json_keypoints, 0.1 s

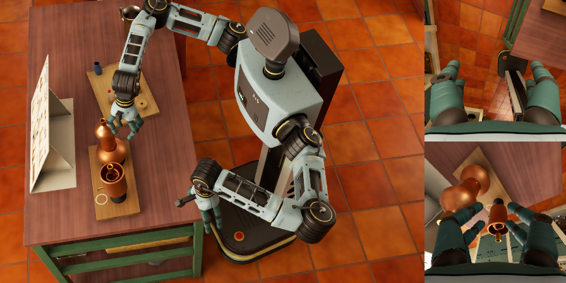R 518 -135 1036, 15 10 -98, -69 73 -3, 39, tips 19 -27 131, 19 28 131, -19 27 131, -19 -27 131. L 405 261 1089, 0 0 -100, 0 -100 0, 112, tips 19 66 131, 19 -66 131, -19 -66 131, -19 66 131. Base. Camera 691 796 2445, -26 -46 -85, -90 43 4
{"right": {"points": [499.7, -146.6, 1153.8, 538.1, -156.1, 1036.8, 497.8, -113.5, 1034.8], "thumb": [18.9, -27.3, 130.7], "index": [18.6, 27.6, 131.0], "middle": [-18.6, 27.0, 131.2], "ring": [-18.6, -27.1, 131.3]}, "left": {"points": [405.8, 261.0, 1209.5, 405.5, 194.8, 1089.7, 405.4, 326.5, 1089.3], "thumb": [18.6, 66.1, 131.0], "index": [18.6, -66.1, 131.0], "middle": [-18.6, -66.1, 131.0], "ring": [-18.6, 66.1, 131.0]}, "base": [0.0, 0.0, 0.000]}

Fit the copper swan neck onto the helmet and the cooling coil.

{"right": {"points": [458.1, -203.8, 1140.8, 497.5, -212.5, 1024.0, 452.0, -175.6, 1020.7], "thumb": [18.9, -27.7, 130.7], "index": [18.6, 27.5, 131.1], "middle": [-18.6, 26.7, 131.0], "ring": [-18.6, -26.6, 131.1]}, "left": {"points": [405.8, 260.8, 1209.4, 405.5, 194.9, 1089.4, 405.4, 326.6, 1089.4]}, "base": [-0.1, -0.2, 0.000]}
